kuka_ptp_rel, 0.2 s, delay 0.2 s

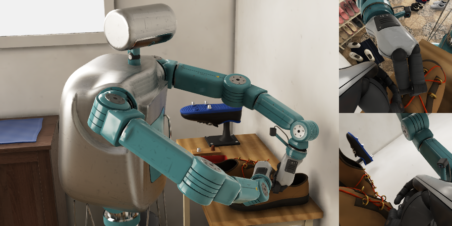R joints 75 25 -107 85 41 21 19, 481 77 98, 22 67 -71, 7 72 69, 4, tips 18 33 106, 18 61 108, 6 43 74. L joints 89 1 -107 40 111 -83 -45, 506 84 81, -33 54 -78, 5 83 55, 0, tips 17 -39 107, 19 -51 109, 7 -45 63. Torso joints 300. Base. Camera 469 -1337 817, -20 92 -32, 98 21 -2

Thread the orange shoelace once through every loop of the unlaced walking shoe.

R: PTP_REL {A1 -0.10, A2 -0.15, A3 0.13, A4 -0.05, A5 -0.01, A6 -0.15, A7 -0.04}
